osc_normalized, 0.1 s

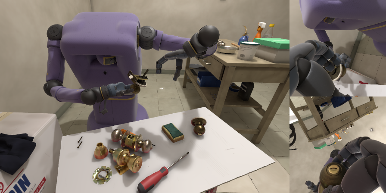R 500 209 172, 30 89 35, -92 37 -15, 39, tips 17 12 106, 26 67 107, 7 67 107. L 500 351 246, 18 -30 -94, 49 85 -17, 62, tips 17 -2 106, 26 -79 106, 7 -79 106. Camera 1088 278 461, -87 -3 -48, -4 100 1

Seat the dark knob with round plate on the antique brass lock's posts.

[0.060, 0.026, 0.006, 0.000, 0.005, -0.082, 0.41, 0.000, 0.000, 0.000, 0.000, 0.000, 0.000, 0.000, 0.000, 0.000, 0.058, 0.099, -0.078, 0.093, 0.028, 0.074, -0.50, 0.000, 0.000, 0.000, 0.000, 0.000, 0.000, 0.000, 0.000, 0.000]
